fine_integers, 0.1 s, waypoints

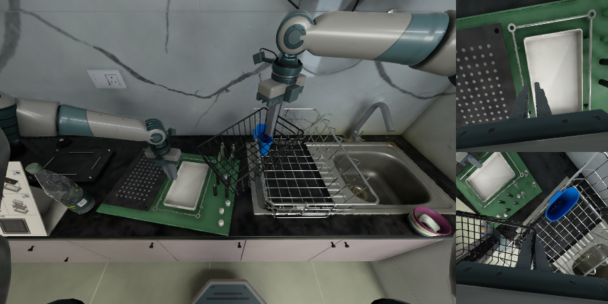R 552 -139 1196, 0 0 -100, 58 -82 0, 5. L 578 251 913, 0 0 -100, -17 -99 0, 14. Base. Head 0 46. Camera 137 0 1530, 69 0 -72, 0 -100 0
55249,-13863,119595,-29938,-9511,-32,542,57790,25130,91292,31271,-2699,-40,1397,0,0,0,-11,8011

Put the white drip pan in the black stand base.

55199,-13910,119662,-29930,-9385,-28,0,57736,25237,87930,31294,-2735,119,1397,-4,1,-2,-31,8005
